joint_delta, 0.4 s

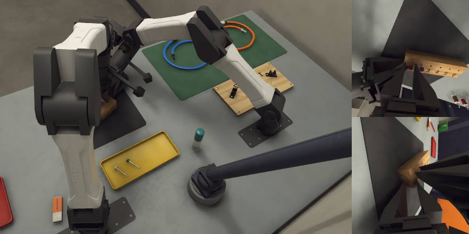R joints 32 58 60 41 30 25, 404 98 831, -31 83 -47, -14 45 88, 26. L joints 30 22 92 59 99 52, 375 108 858, 19 8 -98, -37 93 0, 22. Camera -139 265 1523, 43 -37 -82, -54 -84 9

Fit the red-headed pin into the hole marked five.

R500500500500500500499 L500500501500502500484
